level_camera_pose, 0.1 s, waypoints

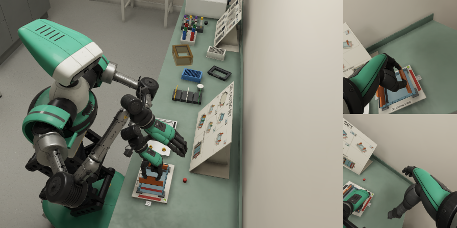R 24 830 681, 0 100 0, 99 0 -16, 96, tips 15 -24 116, 21 118 117, 4 119 118, -13 119 114, -28 115 94. L -16 1104 738, -5 96 -27, -98 0 18, 21, tips 15 -21 124, 15 -71 125, 6 -44 68, -10 -41 61, -22 -40 55. Base. Camera 2031, 4 70 71, 100 -6 0
R506707420500600500599500484096t500500500i500500500m500500500r500500500l500500500 L496776434495596473402500518021t500500500i500500500m500500500r500500500l500500500 B500500500

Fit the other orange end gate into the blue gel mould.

R506708420500600501599500484096i500501500r500501500l501500500 L496782434495596473402500518007t500495499i500505499m500500501 B500500499
